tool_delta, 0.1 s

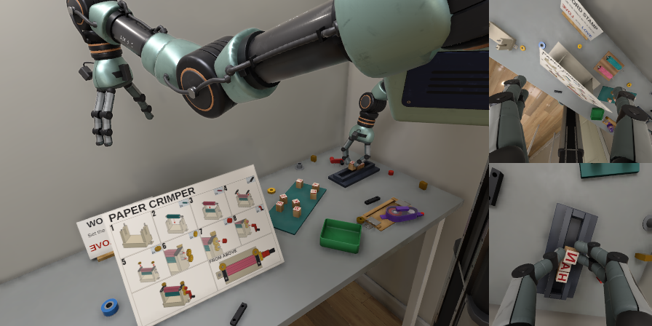R 368 603 1045, -25 96 -9, -76 -14 63, 14, tips 0 -16 146, 12 14 146, -12 17 147. L -283 233 643, 0 100 0, 38 0 92, 126, tips 0 75 145, 12 -74 147, -12 -74 147. Base. Camera 1472, -4 48 88, 100 9 0

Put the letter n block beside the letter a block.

R498497505497499496486t500504499i500499500m500494498 L500500500500500500500 B500500500
